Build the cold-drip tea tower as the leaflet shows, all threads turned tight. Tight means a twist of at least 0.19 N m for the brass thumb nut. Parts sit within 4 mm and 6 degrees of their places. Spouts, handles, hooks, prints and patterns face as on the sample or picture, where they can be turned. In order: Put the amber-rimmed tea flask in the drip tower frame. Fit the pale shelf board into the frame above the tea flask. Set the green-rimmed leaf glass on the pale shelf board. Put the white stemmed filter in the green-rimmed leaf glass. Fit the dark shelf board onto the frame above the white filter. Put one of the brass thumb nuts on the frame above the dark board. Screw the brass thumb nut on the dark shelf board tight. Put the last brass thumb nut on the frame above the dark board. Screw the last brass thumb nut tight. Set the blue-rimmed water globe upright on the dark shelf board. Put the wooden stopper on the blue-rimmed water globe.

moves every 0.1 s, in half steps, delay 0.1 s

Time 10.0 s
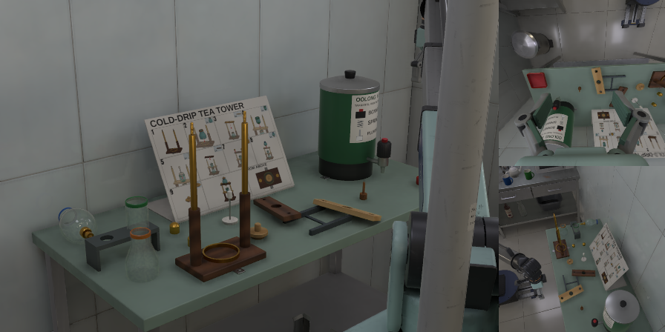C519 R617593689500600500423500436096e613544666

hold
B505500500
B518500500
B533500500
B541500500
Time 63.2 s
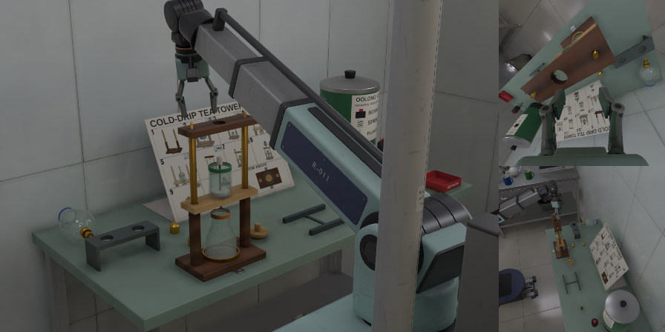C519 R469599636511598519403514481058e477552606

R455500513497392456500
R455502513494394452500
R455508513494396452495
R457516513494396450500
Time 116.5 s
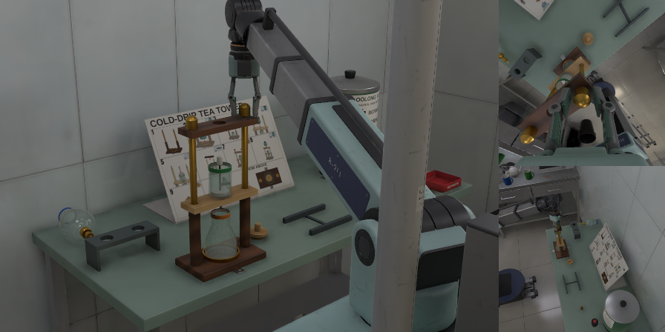C519 R497602645501600500600499508038e506554623

hold
R500500500500496500466
hold
hold
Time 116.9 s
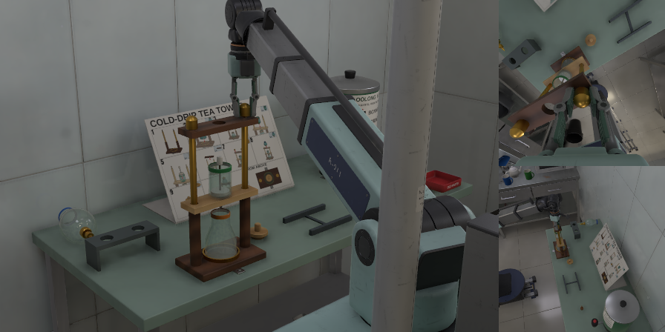C519 R497602645501600500598499518026e506554623

hold
R500500500500528500500
R500500500500576500500
R500502500500620500500
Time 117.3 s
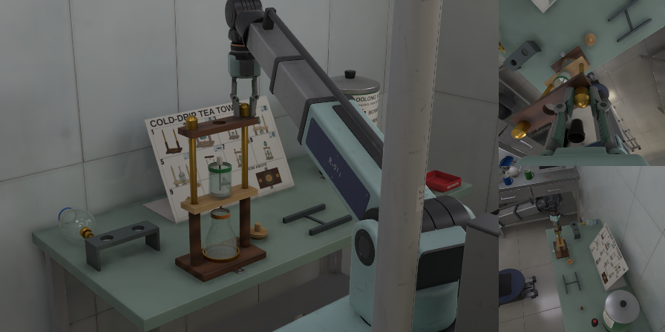C519 R497602645500600500599500511026e506554623

R500502500502646500500
R500502500502654500500
R500502500502656500500
R500502500500658500500
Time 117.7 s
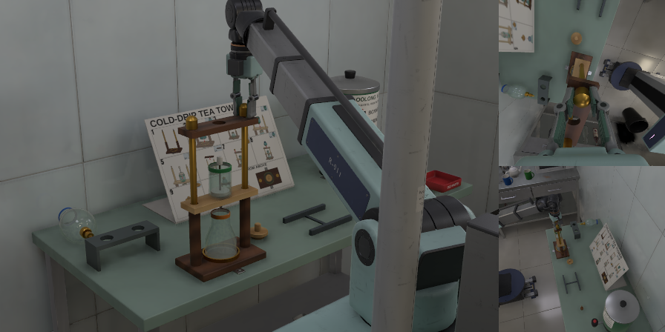C519 R497602645500600500577500436026e506554623

R500502500500658500500
R500502500500658500500
R500502500500658500500
R500502500500658500500
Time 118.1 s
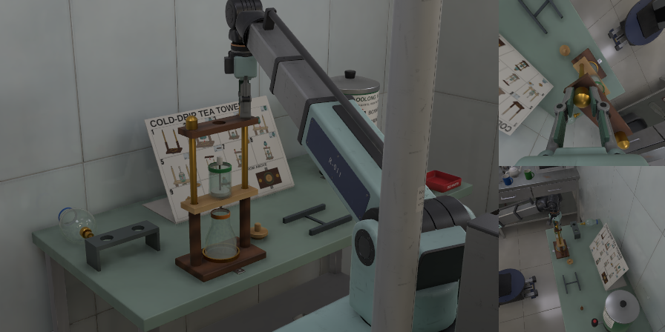C519 R497602645500600500499500400026e506554623

R500502502502660500500
R500502502502660500500
R500502502502658500500
R500502502500658500500
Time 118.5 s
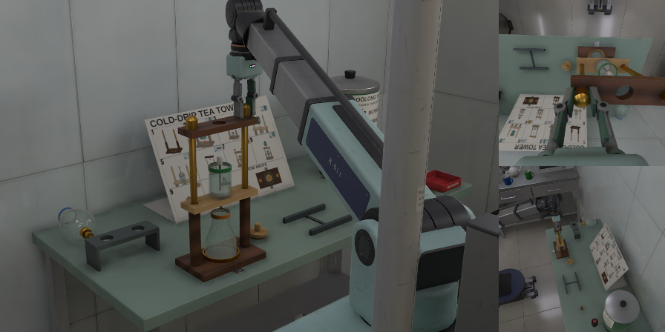C519 R497602644500600500421500439026e506554623

R500502502500658500500
R500502502500658498500
R500502502500658498500
R500502502500658498500
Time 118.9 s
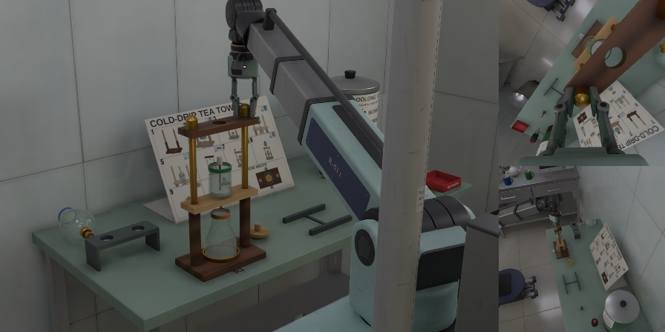C519 R497602644500600500403500524026e506554623

R500502502500660500500
R500502502502660500500
R500502502502660500500
R500502502500658498500
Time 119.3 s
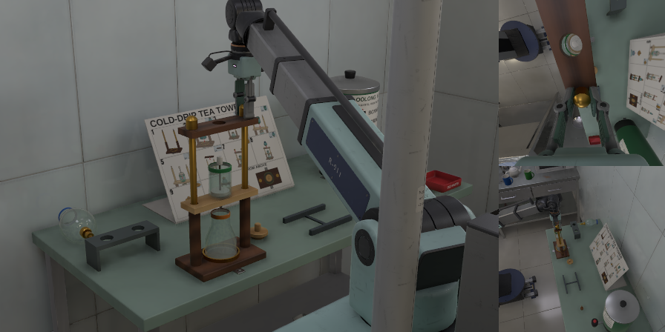C519 R497602644500600500448500586026e506554623

R500502502500658500500
R500502502500658500500
R500502502502658500500
R500502500502632500500
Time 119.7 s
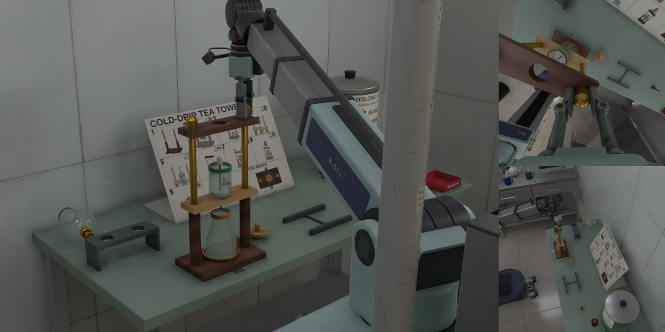C519 R497602645500600500545500589026e506554623

R500500500502584500500
hold
hold
hold
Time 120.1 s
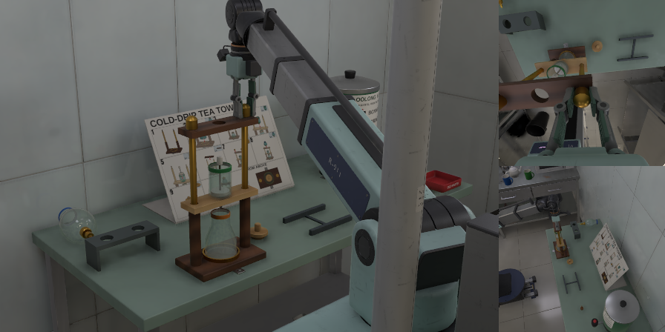C519 R497602645500600500580500559026e506554623

hold
R500500500500500498512
hold
hold
R500500500500500500500
